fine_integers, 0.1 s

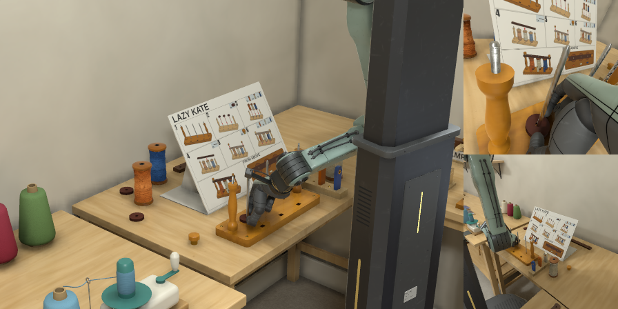R 246 180 26, 22 30 -93, 80 -60 0, 19, tips 23 30 129, 23 82 131, 8 53 77, -14 51 68. Base. Camera -1205 1341 1013, 73 -56 -39, -60 -80 1
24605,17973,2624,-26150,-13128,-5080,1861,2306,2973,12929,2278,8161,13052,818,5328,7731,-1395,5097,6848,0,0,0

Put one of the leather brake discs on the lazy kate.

24603,17971,2618,-26149,-13133,-5067,1555,2311,3123,12879,2278,8011,13002,815,5279,7922,-1397,5019,7039,-2,0,4
